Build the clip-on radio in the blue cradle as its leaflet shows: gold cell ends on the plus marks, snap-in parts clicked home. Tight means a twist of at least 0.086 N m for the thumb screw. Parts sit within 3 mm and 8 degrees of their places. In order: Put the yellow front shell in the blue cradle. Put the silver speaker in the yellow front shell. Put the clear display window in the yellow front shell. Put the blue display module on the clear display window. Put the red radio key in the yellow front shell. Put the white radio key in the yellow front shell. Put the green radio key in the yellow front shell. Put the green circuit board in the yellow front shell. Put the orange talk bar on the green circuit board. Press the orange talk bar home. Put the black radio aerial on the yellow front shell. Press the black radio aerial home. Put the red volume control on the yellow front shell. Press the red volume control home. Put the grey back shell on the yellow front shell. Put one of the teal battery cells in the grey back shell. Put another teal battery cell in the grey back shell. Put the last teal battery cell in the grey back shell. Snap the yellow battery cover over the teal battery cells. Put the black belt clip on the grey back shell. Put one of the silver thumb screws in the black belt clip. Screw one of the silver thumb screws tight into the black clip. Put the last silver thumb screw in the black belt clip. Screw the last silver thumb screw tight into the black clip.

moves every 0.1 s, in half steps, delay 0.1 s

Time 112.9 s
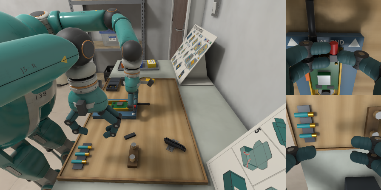C533 R471582324499600500600501498045t500468629i512531631m488530631e433524259 L491601380496600500494500400009t500514629i512488631m488488631e468524448

Lt500505500i500495500m500496500
Lt500511500i500488500m500488500
Lt500513500i500487500m500486500
Lt500510500i500489500
hold
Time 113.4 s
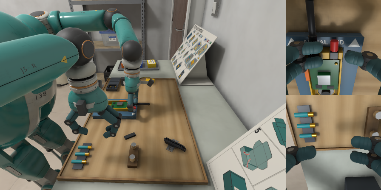C533 R471582324499600500600501498045t500468629i512531631m488530631e433524259 L491601380496600500494500400033t500526629i512476631m488476631e468524448

hold
hold
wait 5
L499494502
L498490506501500498500
L496486520501500496500
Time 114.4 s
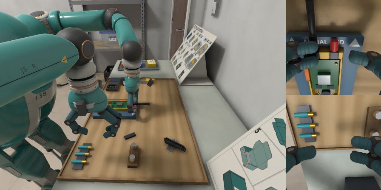C533 R471582324499600500600501498045t500468629i512531631m488530631e433524259 L491600381496600500494500400040t500529629i512472631m488472631e468524448

L495486532502500494500
L496490530502500494500
L496496522501500496500
L499500510501500498500
hold
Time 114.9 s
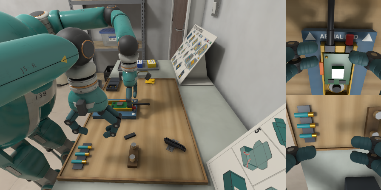C533 R471582324499600500600501498045t500468629i512531631m488530631e433524259 L490598387500600501494501400040t500529629i512472631m488472631e467521455

hold
L500506500
L499512502
L499514502
L500512500
